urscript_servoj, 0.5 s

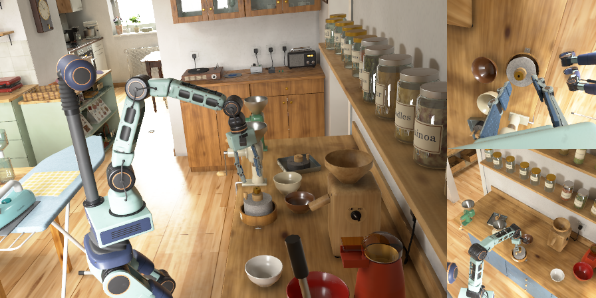R joints 10 17 -26 95 9 62 59, 471 -258 191, 13 -8 -99, -98 11 -14, 55. Torso joints 323. Base. Camera -243 -1620 929, 38 85 -38, 89 -44 -10
servoj([0.1677, 0.2888, -0.4453, 1.6569, 0.1516, 1.0735, 1.0342])
rq_move(154)
set_torso([0.323])
set_base([0.000, 0.000, 0.0000])

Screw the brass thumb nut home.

servoj([0.0689, -0.0599, -0.4426, 1.9810, -0.0395, 0.7807, 1.1903])
rq_move(148)
